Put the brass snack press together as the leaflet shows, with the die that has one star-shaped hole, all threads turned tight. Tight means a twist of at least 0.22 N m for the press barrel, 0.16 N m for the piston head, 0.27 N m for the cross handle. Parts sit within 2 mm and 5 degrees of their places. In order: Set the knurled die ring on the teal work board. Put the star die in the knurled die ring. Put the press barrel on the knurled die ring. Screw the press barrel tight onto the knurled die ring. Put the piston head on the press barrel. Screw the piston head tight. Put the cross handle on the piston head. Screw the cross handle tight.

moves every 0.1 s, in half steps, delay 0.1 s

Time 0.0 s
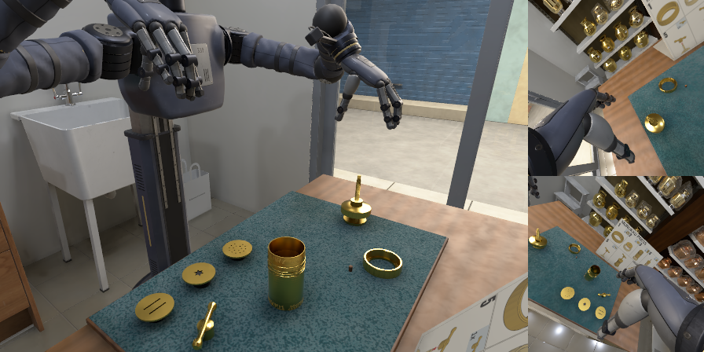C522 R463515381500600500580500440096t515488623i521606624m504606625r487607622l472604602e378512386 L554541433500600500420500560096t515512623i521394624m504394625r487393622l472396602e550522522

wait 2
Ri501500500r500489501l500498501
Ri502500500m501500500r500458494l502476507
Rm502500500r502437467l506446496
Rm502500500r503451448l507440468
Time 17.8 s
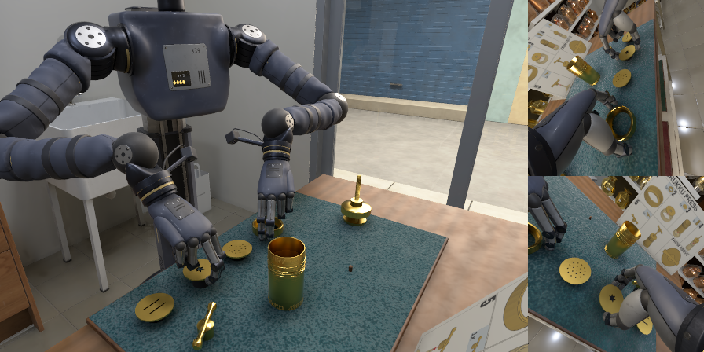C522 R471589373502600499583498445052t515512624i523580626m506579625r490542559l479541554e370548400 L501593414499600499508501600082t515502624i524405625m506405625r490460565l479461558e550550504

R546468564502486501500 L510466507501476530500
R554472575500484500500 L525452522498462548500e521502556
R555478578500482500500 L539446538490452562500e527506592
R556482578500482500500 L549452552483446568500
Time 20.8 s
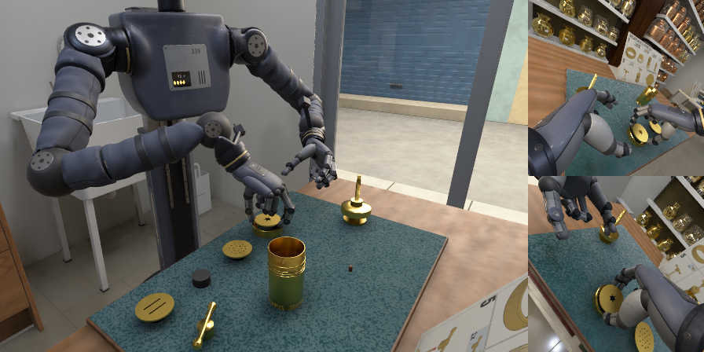C522 R501590413502600500596498473053t515512625i524580625m506579625r490542558l478541552e399558403 L522576437439541432426500567082t515502624i524405625m506405625r490460566l479461559e541560566

Rt500498500i500502500m500502500
Rt500497500i500504500m500504500
Rt500496500i500505500m500505500
Rt500493500i500508500m500509500r500500503l501499503
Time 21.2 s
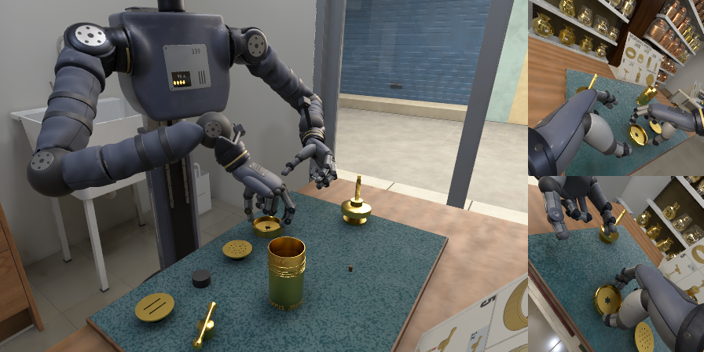C522 R501590413502600500596498473060t515508625i524584625m506583625r490542558l478541552e399558403 L522576437439541432426500567082t515502624i524405625m506405625r490459566l479461559e541560566

Rr500500504l500499503
Rr500498506l501498505
hold
Rr500498503l501499503
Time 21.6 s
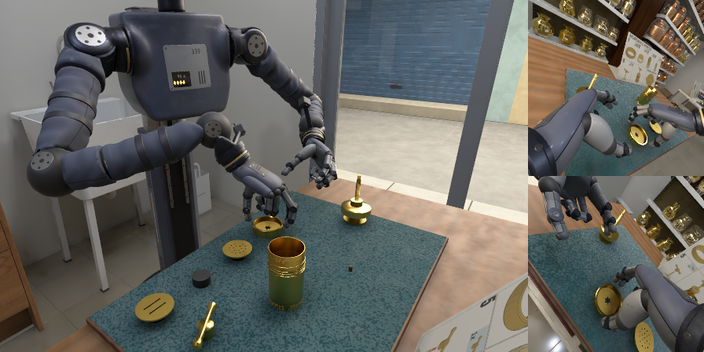C522 R501590413502600500596498473072t515503625i524590625m506590625r490541564l479539557e399558403 L522576437439541432426500567082t515502624i524405625m506405625r490460566l479461559e541560566

Rr500500502
Rl500500502
R500498500l500500501
R499494497
R500482487500496500500
R504472471500492500500
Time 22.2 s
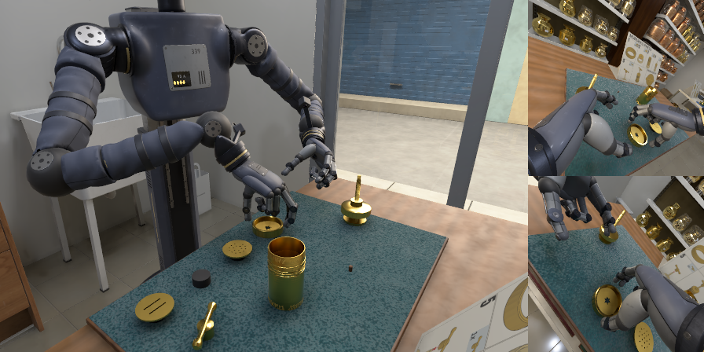C522 R501589413502600500596498473072t515503625i524590625m506590625r490540566l478539559e399557402 L522576437439541432426500567082t515502624i524405625m506405625r490460566l479461559e541560566

R509462444500486500500
R512456421500482500500
R511454409500480500500
R511456409500480500500
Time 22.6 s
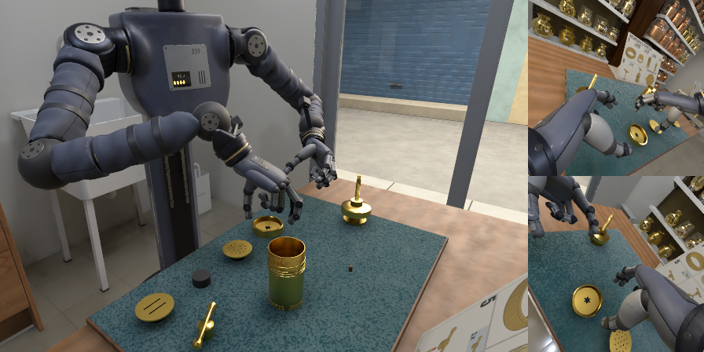C522 R502581399501600500599499484072t515503625i524590625m506590625r490540566l478539559e400549396 L522576437439541432426500567082t515502624i524405625m506405625r490460566l479461559e541560566

R511458409500480500500
R514460408500480500500
R514460408500480500500
R513462410500480500500
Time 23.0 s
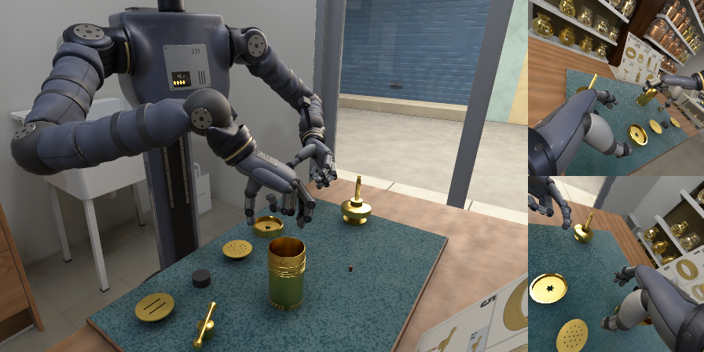C522 R505572379501600500600499500072t515503625i524590625m506590625r490540566l478539559e406540392 L522576437439541432425500567082t515502624i524405625m506405625r490460566l479461559e541560566

R509468421498482499500
R507476438498486499500
R505482460498490499500 L499500502
R504488475
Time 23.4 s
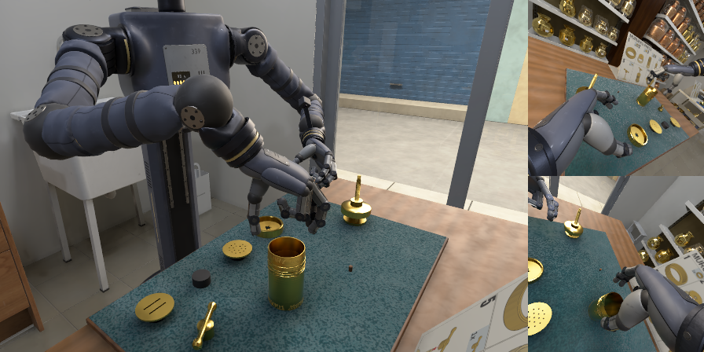C522 R507565363502600501599498512072t515503625i524590625m506590625r490540566l478539559e414533391 L522576437439541432425500567082t515502624i524405625m506405625r490460566l479461559e541560566

R502496488500498500500
hold
hold
hold
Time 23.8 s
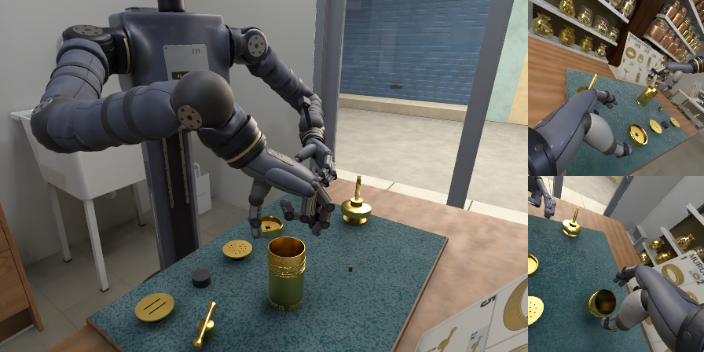C522 R507565361502600501599498514072t515503625i524590625m506590625r490540566l478539559e415532391 L522576437439541432426500567082t515502624i524405625m506405625r490460566l479461559e541560566

hold
R498514499
R498530499
R498540499
R500540500t500503500i500495500m500496500
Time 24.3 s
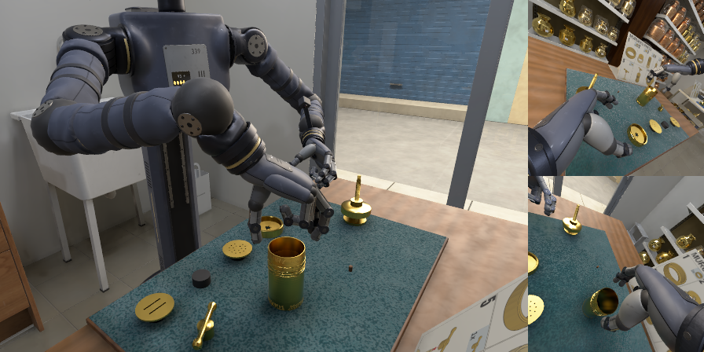C522 R507569361502600500599498514072t515503625i524590625m506590625r490540566l478539559e415535392 L522576437439541432426500567082t515502624i524405625m506405625r490460566l479461559e541560566

R500532500t500511500i500487500m500488500
R500520500t500511500i500487500m500488500
R500510500t500510500i500495500m500495500
R500504500t500498500
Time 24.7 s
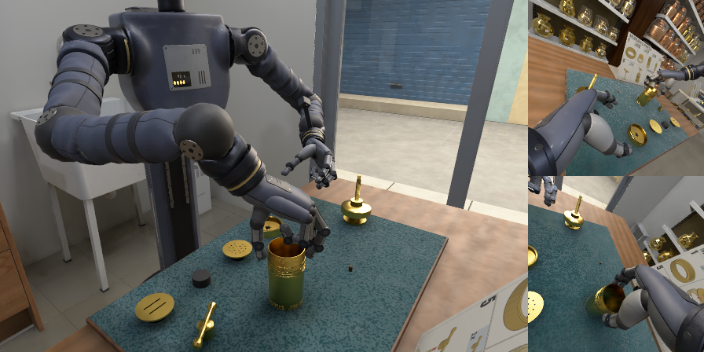C522 R507575361502600500599498514053t515511625i524580625m506580625r490540566l478539559e415537393 L522576437439541432426500567082t515502624i524405625m506405625r490459566l479461559e541560566

Rt501506499i499496499m500496499r500500499l500500499
Rt501514498i499491499m500492498r500500497l501500497
Rt501521497i499489499m500489498
Ri499489499r500500497l501501497
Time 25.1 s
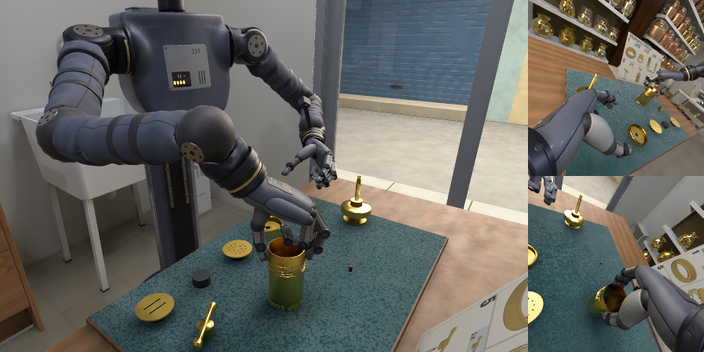C522 R507575361502600500599498514051t515513624i524579625m506579625r490540563l479539557e415537393 L522576437439541432426500567082t515502624i524405625m506405625r490460566l479461559e541560566

Rt501521497i499487499m500488498r500500497
Rl501501498
R497500501500498500500r500500497l500500498
R497490505500484500500
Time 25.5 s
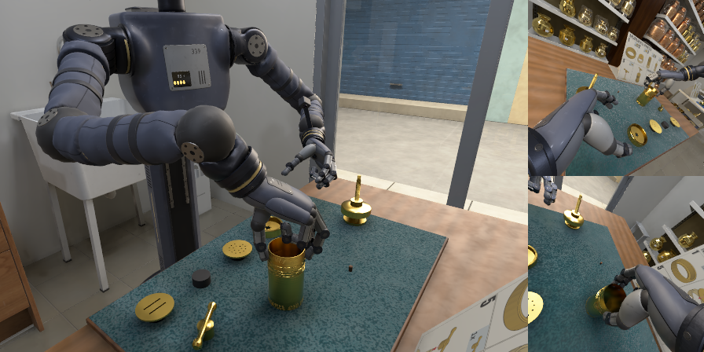C522 R507575361502600500599498514051t515513624i524578626m506579625r490540560l479540554e415537393 L522576437439541432426500567082t515502624i524405625m506405625r490460566l479461559e541560566

R497480514499464502500r500501497l500500498
R498470530500442500500
R496468547500426500500
R495470558500418500500t501520497i498490498m500490498r500501498l500501499
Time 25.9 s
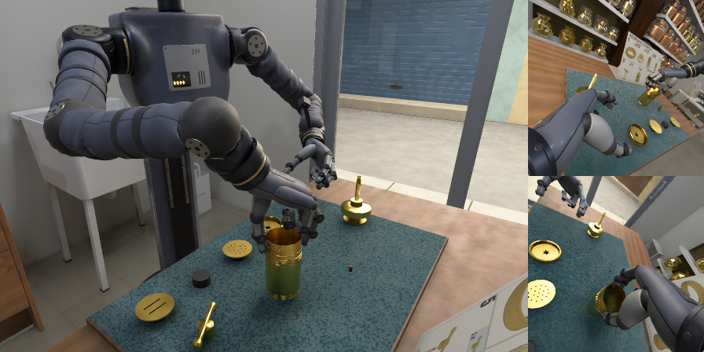C522 R506571367501600501586499552051t515512624i524578626m506578625r490541558l479540552e421533393 L522576437439541432426500567082t515502624i524405625m506405625r490459566l479461559e541560566

R493474562500414500500t501519497
R493482562500414500500m499491498r500501499l500501499e555464515
R493486562500414500500r499501499l500501499
R492486563502416501500e554466521
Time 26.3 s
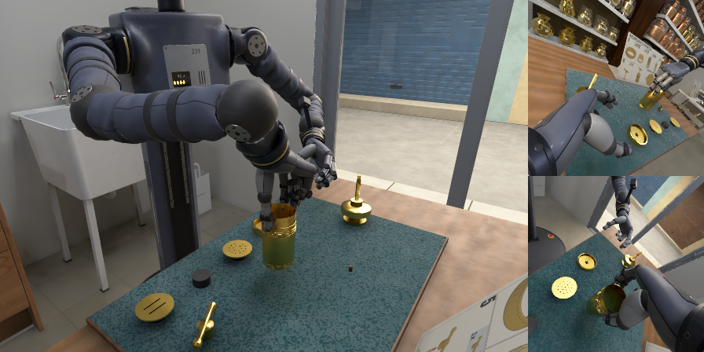C522 R505567380501600501538499593051t515512624i524578625m506578625r490542556l478541551e433526396 L522576437439541432426500567082t515502624i524405625m506405625r490459566l479461559e541560566

R491488565501416503500e549460518
R492490563499414502500t501521497m500490498e540454518
R492492563500414500500e536456517
R490494562500416500500e533456515
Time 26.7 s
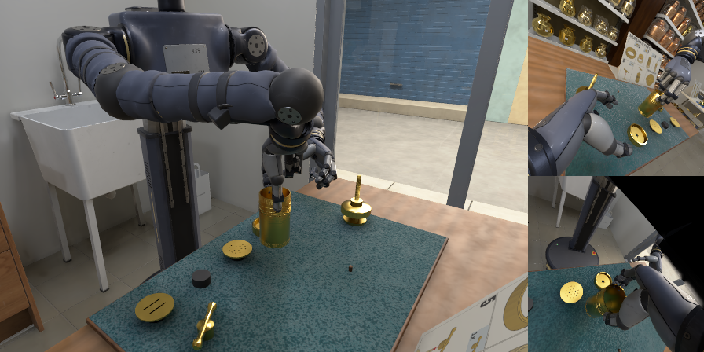C522 R503565394501600501475499597051t515512624i524578625m506578625r489543556l478542551e442518400 L522576437439541432426500567082t515502624i524405625m506405625r490460566l479461559e541560566

R490498562499416502500e532456516
R492500563501416503500e532456521
R491502561501418503500e524462519
R491502552500430500500e520466513
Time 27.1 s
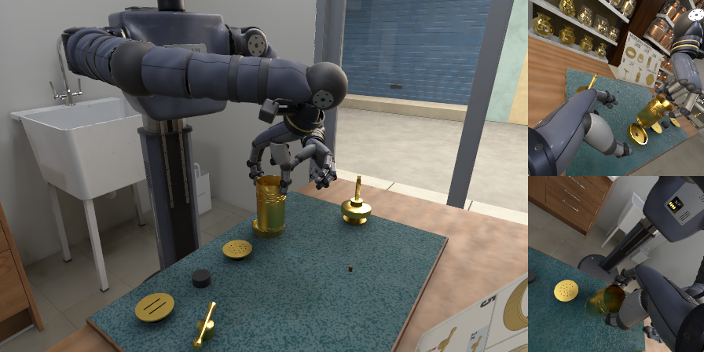C522 R502566407499600501422499563051t515512624i524578625m506578625r489543556l478542551e448509403 L522576437439541432426500567082t515502624i524405625m506405625r490460566l479461559e541560566

R492506541500444500500e517482511
R495506527500462500500e515492510
R497508514500476500500
hold
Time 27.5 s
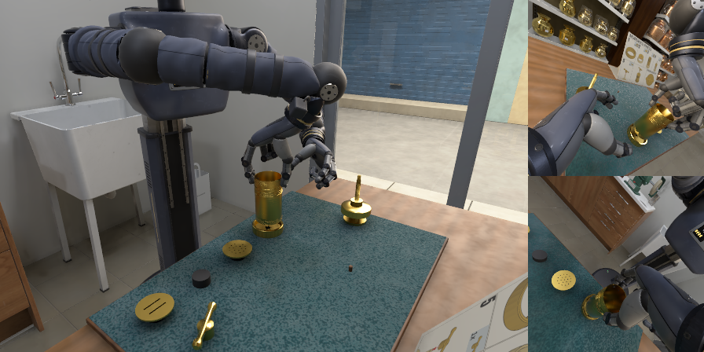C522 R500567414499600500406499535051t515512624i524578625m506578625r489543556l478542551e450506405 L522576437439541432426500567082t515502624i524405625m506405625r490459566l479461559e541560566

R499500502502498501500
hold
R500498500500500500500
hold
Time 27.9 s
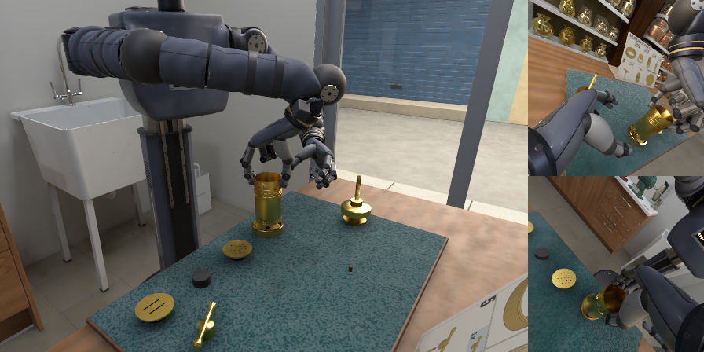C522 R500568414499600501406498534051t515512624i524578625m506578626r489543556l478542551e450507405 L522576437439541432426500567082t515502624i524405625m506405625r490460566l479461559e541560566

hold
hold
R497498501t501520497
R496502503
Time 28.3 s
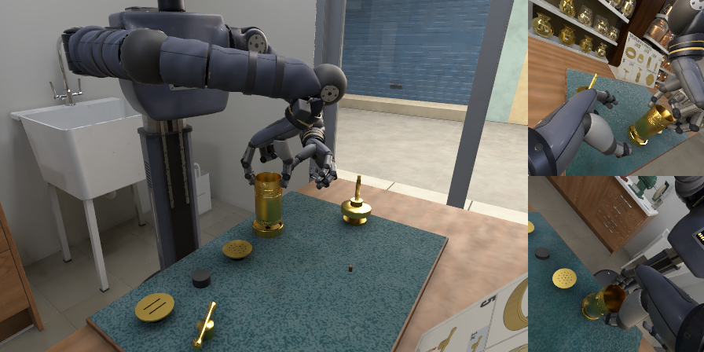C522 R500568414499600501406499534051t515512624i524578625m506578625r489543556l478542551e450507405 L522576437439541432426500567082t515502624i524405625m506405625r490460566l479461559e541560566

R496504503
R499506502
R500508500
R500508500
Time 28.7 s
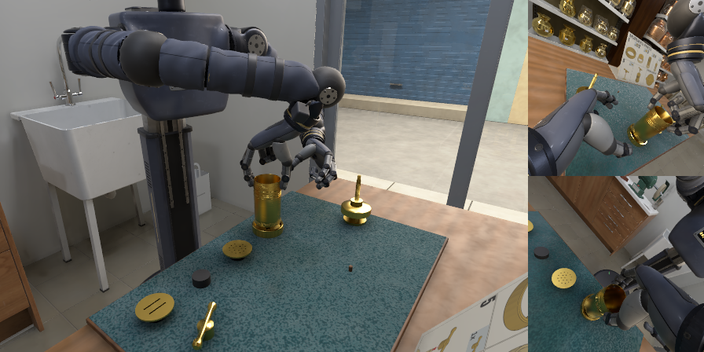C522 R500570414499600501406499534051t515512624i524578625m506578625r489543556l478542551e450508405 L522576437439541432426500567082t515502624i524405625m506405625r490460566l479461559e541560566

R500508500
R500506500
R499506502
R499508502
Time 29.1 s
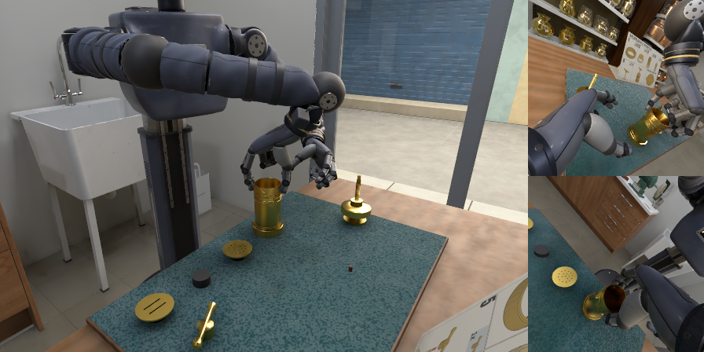C522 R500572414499600501406499534051t515512624i524578625m506578626r489543556l478542551e450509405 L522576437439541432426500567082t515502624i524405625m506405625r490460566l479461559e541560566

hold
R500502500
hold
R499502502
hold
R499504502500508500500
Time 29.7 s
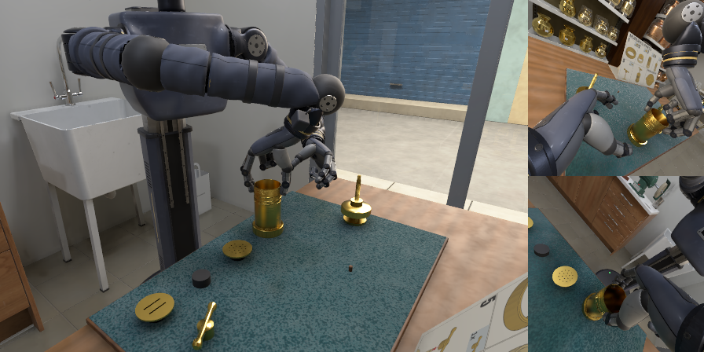C522 R500572414499600501406498534051t515512624i524578625m506578625r489543556l478542551e450509406 L522576437439541432426500567082t515502624i524405625m506405625r490459566l479461559e541560566

R499508502500522500500
R499510502500542500500
R500510500500566500500e473514479
R500510500500586500500t500521497e460508468
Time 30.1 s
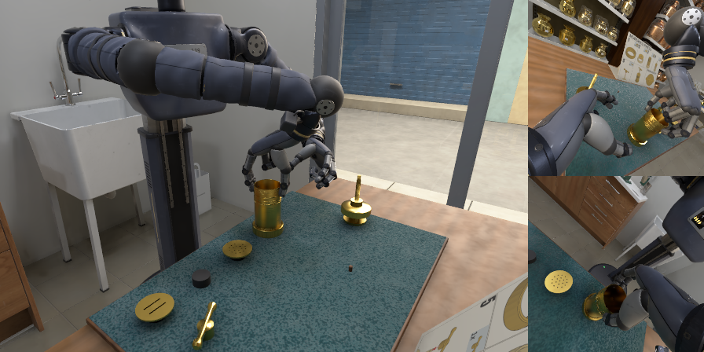C522 R500572414499600501421499561051t515511624i524577625m506577625r489543556l478542551e447511403 L522576437439541432426500567082t515502624i524405625m506405625r490460566l479461559e541560566

R500510500500598500500t500523497e439512457
R498508499501606498500e421514448
R498508499501610498500e410510447
R498510499502610501500e400504453
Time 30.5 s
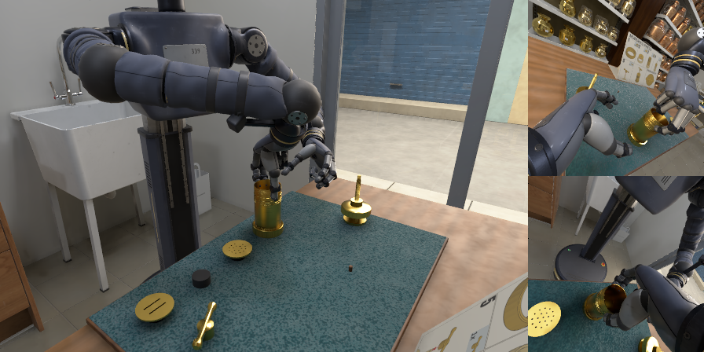C522 R500572414500600501485499599051t513512624i524577625m506578625r489543556l478542551e431512393 L522576437439541432426500567082t515502624i524405625m506405625r490460566l479461559e541560566

R498508499502610501500e399496459
R498508499500608500500t503522497m500490497e402486468
R498508499501606498500e409476476
R498508499501596498500e433458486
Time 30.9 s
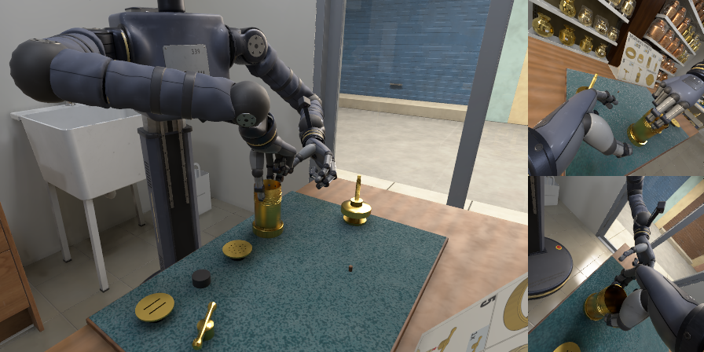C522 R501573414501600501560499580050t512512624i524577625m506578625r489543556l478542551e412509386 L522576437439541432426500567082t515502624i524405625m506405625r490459566l479461559e541560566

R496508498500578500500t505522497e463448494
R496508498500564500500e479438501
R496508498500560500500t505523497i499490499e496428507
R496508500502556501500
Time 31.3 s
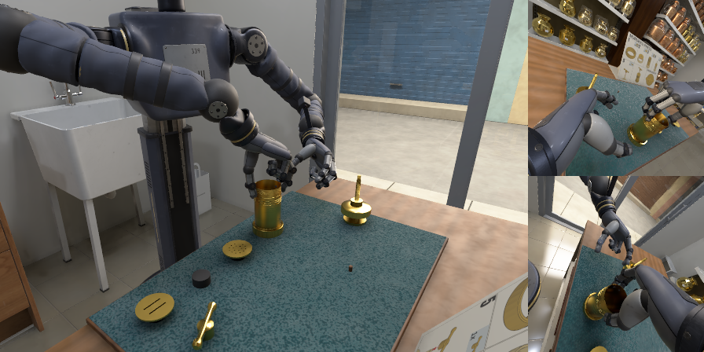C522 R501573414501600500592499539051t513512624i524578625m506578625r489543556l478542551e407495386 L522576437439541432426500567082t515502624i524405625m506405625r490460566l479461559e541560566

R495508502502550501500i499489499e511452510
R495508502502546501500e502498501
R495508502500546500500t504522497m500488498e488534492
R495510502500550500500e488562489
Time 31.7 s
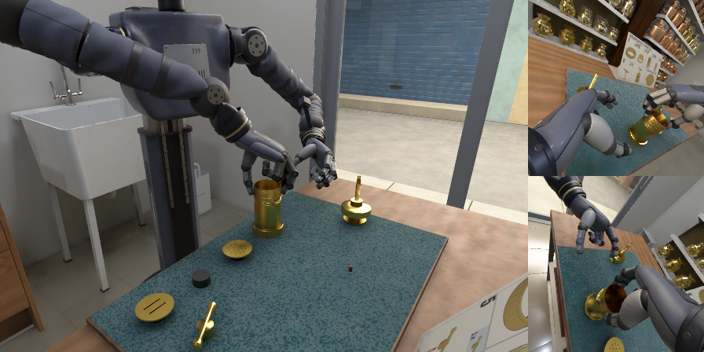C522 R501572414502600500600498505050t513513624i524578625m506579625r489543556l478542551e407492387 L522576437439541432426500567082t515502624i524405625m506405625r490460566l479461559e541560566

R495510502501570503500e498578490
R497508501501592503500t505520497
R497508501500606500500
R499508502500608500500
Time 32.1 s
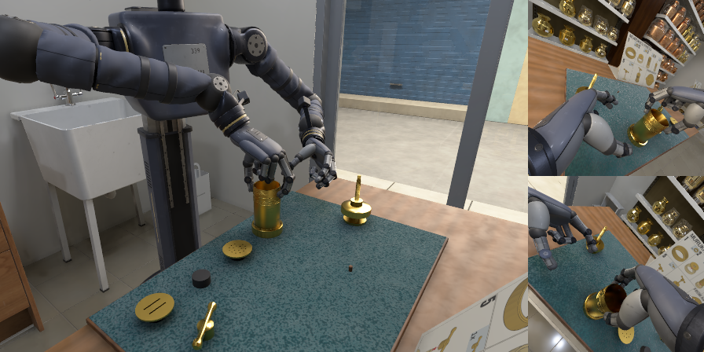C522 R500572414501600500584499445050t514513624i524578625m506579625r489543556l478542551e411504386 L521576437439541432426500567082t515502624i524405625m506405625r490460566l479461559e541560566

R498508504499608502500e595526526
R498508504499610502500e602510534
R500508504499610502500e598518541
R500508504499608502500e591520547
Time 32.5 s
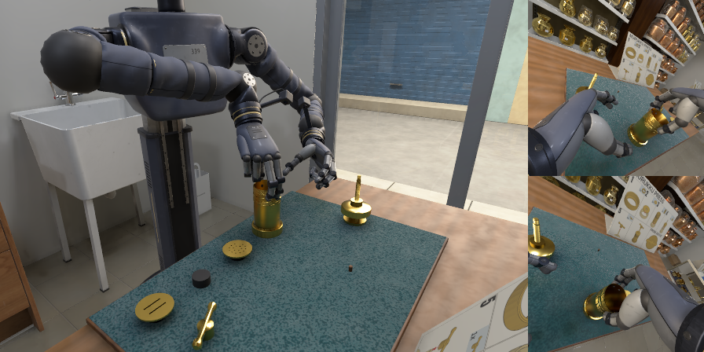C522 R500573413501600499518498402050t515513624i524578625m506579625r489543556l478542551e431508393 L522576437439541432426500567082t515502624i524405625m506405625r490460566l479461559e541560566

R500508504501608503500e584488548
R500508504501606503500e577458551 Le502502501
R500508504501598503500e565452549
R501508503500588500500t501516498i499490499m500491498e550468542
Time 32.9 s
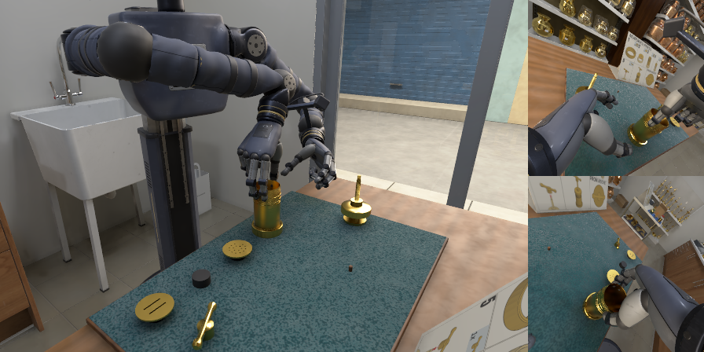C522 R500573414499600499444498417050t516513624i524579625m506579625r489543556l478542551e447502403 L522576437439541432426500567082t515502624i524405625m506405625r490459566l479461559e541560566

R501508503500568500500t500506500i500496500m500496500e527502523
R501508503502544501500t500499500i500501500m500501500
R501504503502512501500t500498500i500502500m500502500
R501496503500480500500t500497500i499503500m500503500e496478500
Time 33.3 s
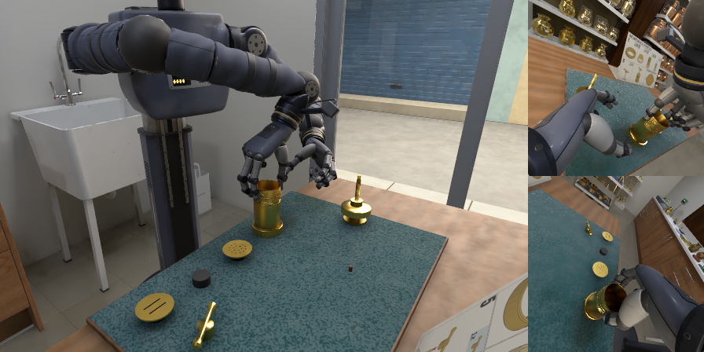C522 R500573414498600499420498440054t516512624i524581626m506581625r489543556l478542551e451502406 L522576437439541432426500567082t515502624i524405625m506405625r490460566l479461559e541559566

R500494500501450498500t500496500i500503500m500503500
R500494500500428500500i500504500m500504500r500499502l500499501
R498498499500410500500t499498500i500504500r500498506l501498505e468462479
R498500499500400500500i499502500r500499504l501499504
